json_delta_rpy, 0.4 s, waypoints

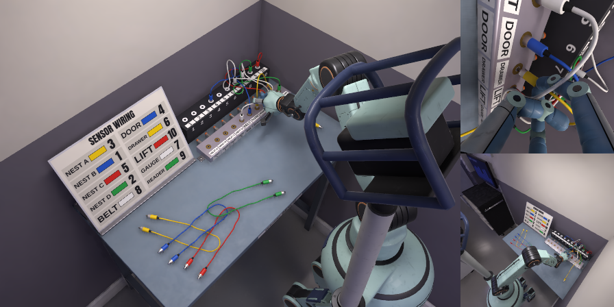R 610 -216 75, 81 -11 -57, 55 -17 82, 14, tips 0 29 101, 8 3 144, -6 5 144. Base. Camera -89 673 1240, 41 -43 -80, -72 -70 0

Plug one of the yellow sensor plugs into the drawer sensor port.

{"arm": {"position": {"x": -2.5, "y": 0.3, "z": -12.0}, "rotation": {"roll": 0.0, "pitch": 0.1, "yaw": 0.0}, "grip": 0.01, "thumb": {"thumb_x": 0.0, "thumb_y": -0.1, "thumb_z": 0.3}, "index": {"index_x": -13.0, "index_y": -3.6, "index_z": -6.9}, "middle": {"middle_x": 14.0, "middle_y": -4.0, "middle_z": -8.0}}}
